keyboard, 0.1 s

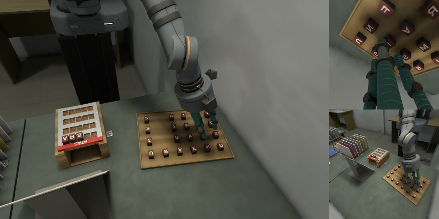R 167 509 422, 39 92 1, -92 39 -4, 39. Camera 562, 4 71 70, 100 -5 0

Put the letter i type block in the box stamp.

> f4 s1
